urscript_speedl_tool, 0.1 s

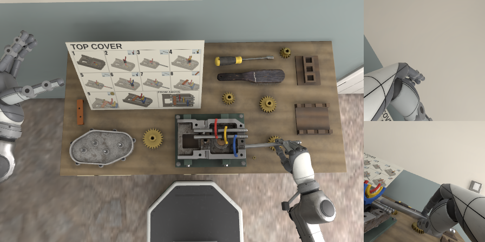R 316 951 92, -33 70 63, -4 -68 73, 0, tips 17 40 133, 17 63 134, 7 48 68, -11 46 60. L -297 541 227, 79 -9 60, 60 -3 -80, 104, tips 9 10 133, 25 -112 135, 7 -113 135, -11 -113 131. Base. Camera 1051, -1 98 18, 100 1 0

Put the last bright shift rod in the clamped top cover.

speedl(in_tool([0.020, -0.055, 0.036, -0.12, -0.07, 0.19]), a=5) # right
rq_move(255) # right
set_thumb([0.000, 0.000, 0.000]) # right
set_index([0.000, 0.000, 0.000]) # right
set_middle([0.000, 0.000, 0.000]) # right
set_ring([0.000, 0.000, 0.000]) # right
speedl(in_tool([-0.001, -0.004, -0.009, 0.00, 0.00, 0.00]), a=5) # left
rq_move(0) # left
set_thumb([0.000, 0.000, 0.000]) # left
set_index([0.000, 0.000, 0.000]) # left
set_middle([0.000, 0.000, 0.000]) # left
set_ring([0.000, 0.000, 0.000]) # left
set_base([0.000, 0.000, 0.00])
